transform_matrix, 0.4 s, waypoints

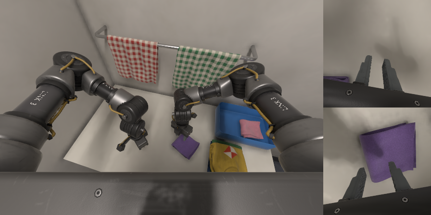R 377 -115 76, -16 -9 -98, -66 -73 17, 46. L 320 111 132, 0 0 -100, 82 57 0, 23. Base. Head 0 56. Camera 121 0 758, 56 0 -83, 0 -100 0
right matrix: 0.733 -0.661 -0.161 0.377 -0.678 -0.730 -0.088 -0.115 -0.059 0.174 -0.983 0.076; gripper: 0.046
left matrix: -0.568 0.823 0.000 0.320 0.823 0.568 0.003 0.111 0.002 0.002 -1.000 0.132; gripper: 0.023
base: 0.000 0.000 0.000
head: 0.001 0.977

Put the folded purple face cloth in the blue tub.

right matrix: 0.713 -0.663 -0.226 0.378 -0.693 -0.715 -0.091 -0.114 -0.102 0.222 -0.970 0.025
left matrix: -0.568 0.823 0.000 0.320 0.823 0.568 0.003 0.111 0.003 0.002 -1.000 0.132
